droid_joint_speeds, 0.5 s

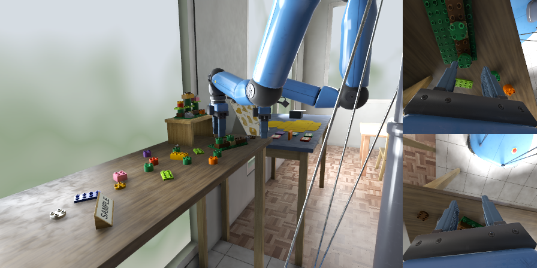R joints -8 -9 116 0 -107 -23, 373 -174 965, 1 -1 -100, -51 86 -1, 50. L joints -30 21 83 0 -104 87, 500 -24 987, 0 0 -100, -84 54 0, 50. Torso joints 828. Base. Camera -88 787 1198, 63 -75 -21, -77 -64 -4

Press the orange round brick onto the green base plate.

[-0.68, 0.32, -0.33, 0.00, 0.01, 0.67, 0.47, 0.49, -0.15, 0.18, 0.01, -0.03, -1.13, 0.46, 0.000, 0.000, 0.000, 0.000]
